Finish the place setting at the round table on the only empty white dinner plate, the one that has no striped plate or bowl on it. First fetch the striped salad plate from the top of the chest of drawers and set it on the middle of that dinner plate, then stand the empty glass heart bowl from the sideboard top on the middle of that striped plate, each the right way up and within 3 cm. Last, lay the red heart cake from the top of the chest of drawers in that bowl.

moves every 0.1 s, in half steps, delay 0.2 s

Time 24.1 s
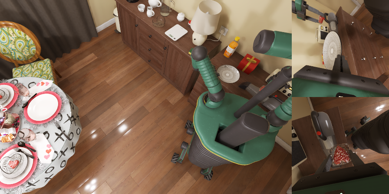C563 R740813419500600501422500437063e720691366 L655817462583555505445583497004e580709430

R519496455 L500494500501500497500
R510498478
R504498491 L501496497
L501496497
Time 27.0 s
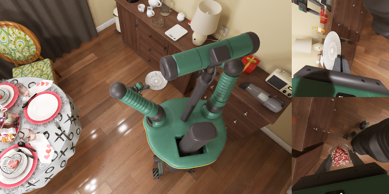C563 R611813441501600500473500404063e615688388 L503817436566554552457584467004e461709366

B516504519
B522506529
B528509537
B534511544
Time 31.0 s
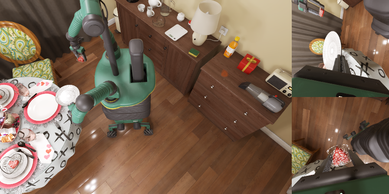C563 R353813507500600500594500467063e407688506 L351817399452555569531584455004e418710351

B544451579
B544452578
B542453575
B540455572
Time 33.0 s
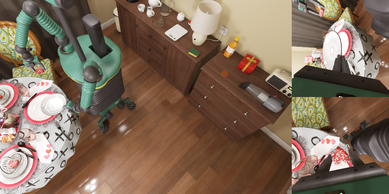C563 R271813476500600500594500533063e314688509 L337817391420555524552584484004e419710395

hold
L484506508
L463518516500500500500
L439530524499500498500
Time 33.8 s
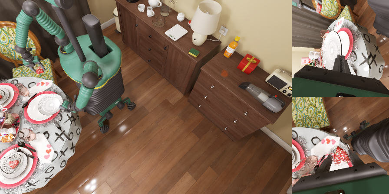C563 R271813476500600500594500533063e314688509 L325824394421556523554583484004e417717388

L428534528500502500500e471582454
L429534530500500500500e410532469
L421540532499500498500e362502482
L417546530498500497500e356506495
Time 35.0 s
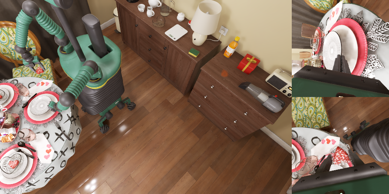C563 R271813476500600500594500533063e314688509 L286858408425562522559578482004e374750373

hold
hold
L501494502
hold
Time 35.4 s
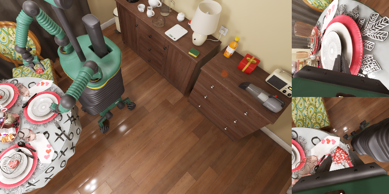C563 R271813476500600500594500533063e314688510 L286864408425562522559579482004e373755373

L499496503500500500511
L499494503
L498492501501502502500
hold
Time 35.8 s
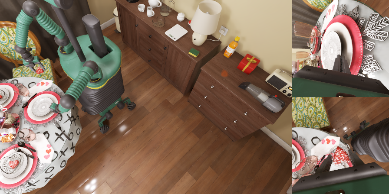C563 R271813476500600500594500533063e314688510 L286864408425562522560578482004e373754373

L501496502
hold
L502496503
L513492499
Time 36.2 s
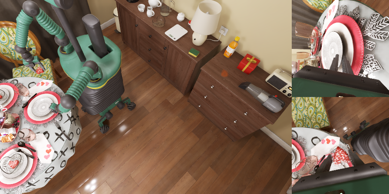C563 R271813476500600500594500533063e314688510 L286863408425562523559579482015e374755373

L525488494
L532480492
L539468490500500500505e541472494
L546446488499500498500e559452496
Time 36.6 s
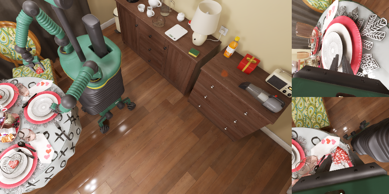C563 R271813476500600500594500533063e314688510 L288862407425562523559579482015e376754372

L554426485498502497503e575434503
L570424480496504493500e583422512
L580432476495504489504e599430519
L581446478493506485500e618458519
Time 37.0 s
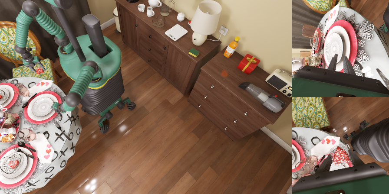C563 R271813476500600500594500533063e314688509 L297852404426563523560578481023e387743372

L579458479492506484500
L580460474490506485503
L588456467489506483500
L598448468488508481503
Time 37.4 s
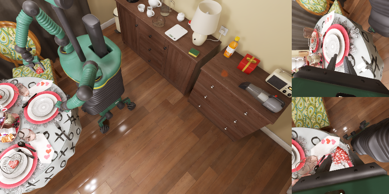C563 R271813476500600500594500533063e314688509 L314841400433571522567570475027e410733376

L598448472490510480500
L595448471490510480503
L595448471490508480500
L597450470490508480503e548464566
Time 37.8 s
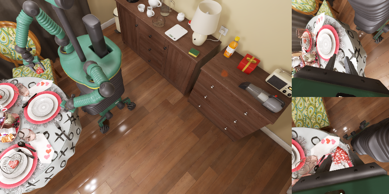C563 R271813476500600500594500533063e314688509 L334831392444581518574558467033e439737387

L593452471490508480500
L580456474491506482500
L558466480494504487500
L538478488497504492500
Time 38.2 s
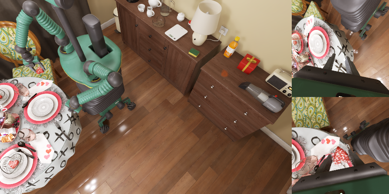C563 R271813476500600500594500533063e313688509 L354821386457589514579545458039e451731401

hold
hold
L501496502499500498500
L501496502
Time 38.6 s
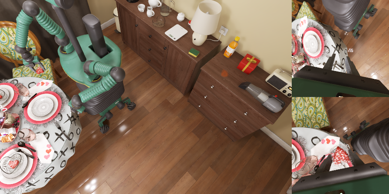C563 R271813476500600500594500533063e313688509 L363817383463592513581538455039e454729407

hold
hold
hold
L499498503
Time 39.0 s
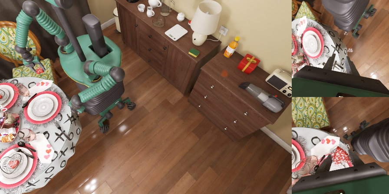C563 R271813476500600500594500533063e313688509 L363817382464592512581538455039e454728407

L499500503
hold
hold
L499496503
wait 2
B499501502
B498502507
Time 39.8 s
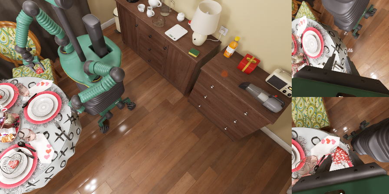C563 R271813476500600500594500533063e313688509 L363817382464592512581538455039e454728407

B498503512
B497505516
B495507521
B493508527
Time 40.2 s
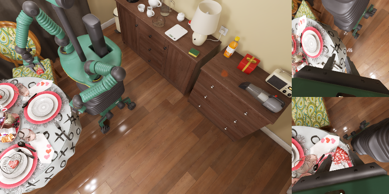C563 R272813474500600500594500535063e314688508 L366817382464592512582538457039e456728408

B492509532
B492510536
B491511540
B489513545
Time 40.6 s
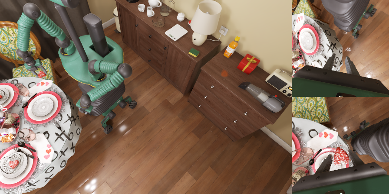C563 R278813465500600500591500542063e318688503 L379817381463592509585538463039e467728414

B488514549
B487515553
B486516557
B485517561
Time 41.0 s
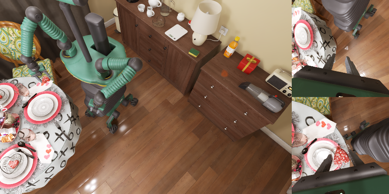C563 R290813451500600500584500554063e324688494 L401817382462592503589538475039e485728427

B484518564
B484519567
B483520570
B482520573
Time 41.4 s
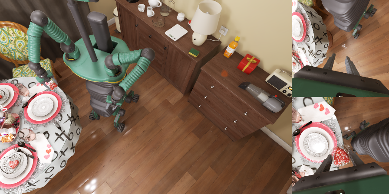C563 R310813436500600500572500569063e335688484 L432817389462592496592538493039e505728449

B481521575
B481521577
B480522579
B480523581
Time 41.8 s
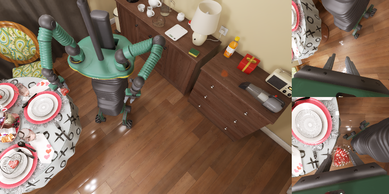C563 R336813422500600500555500584063e350688475 L466817404464592488592538513039e524728478

B480523582
B479523583
B479523584
B479523584
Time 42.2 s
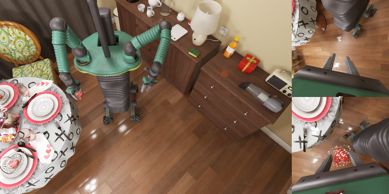C563 R369813414500600500532500595063e369688469 L499817429468592479585538536039e536728515

B479523584
B479523584
B479523584
B479523583
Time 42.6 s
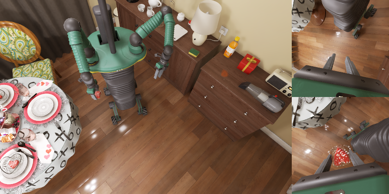C563 R403813415500600500507500600063e389688468 L525817463474592471573538557039e539728556

B480523581
B480522580
B480522578
B481521576
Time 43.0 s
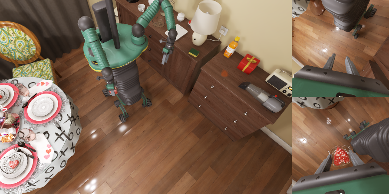C563 R436813425500600500481500598063e409688472 L542817502482592466556538574039e531728596

B482520574
B483520572
B483519569
B484518565
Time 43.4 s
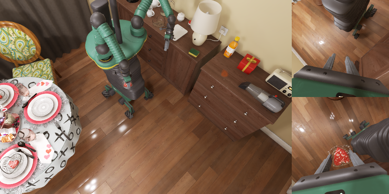C563 R463813441500600500458500591063e426688480 L548817541491592463537538585039e515728630

B485517562
B486517559
B486516555
B487515550
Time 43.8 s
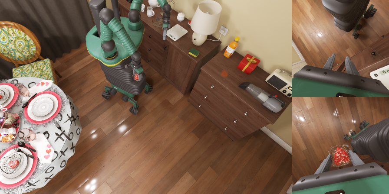C563 R483813460500600500440500580063e438688490 L545817575499592462519538591039e495728655

B489513546
B490512543
B491511538
B492509533
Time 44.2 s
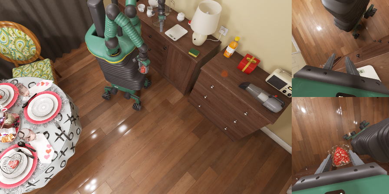C563 R495813477500600500428500570063e446688500 L538817601505592462504538592039e476728671

B493508529
B495507524
B496506519
B497504514
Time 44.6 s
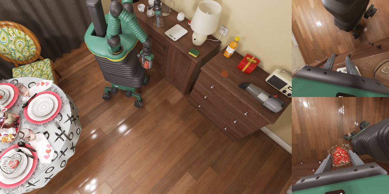C563 R502813489500600500421500562063e451688507 L531817617509592463494538592039e462728680

B498502509
hold
hold
hold
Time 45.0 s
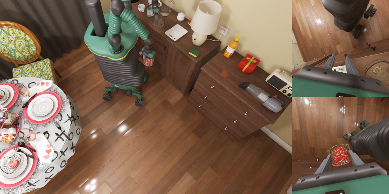C563 R505813495500600500419500558063e453688510 L528817624511592463490538592039e456728684

hold
hold
L504504518507504500500
L513512539515508502500
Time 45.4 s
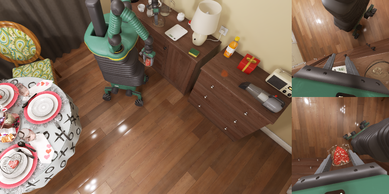C563 R505813494500600500419500558063e453688510 L528817623511592463490538592039e456728684

L518520555524510504500
L521524565528512504500
L524524570533514503500
L524522572533514503500
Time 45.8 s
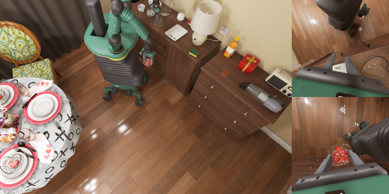C563 R504813495500600500419500558063e453688510 L530820631508596472494529596039e460727683

L524522572533512503500
L524524570530512503500
L522534562527512502500
L517542550523510502500
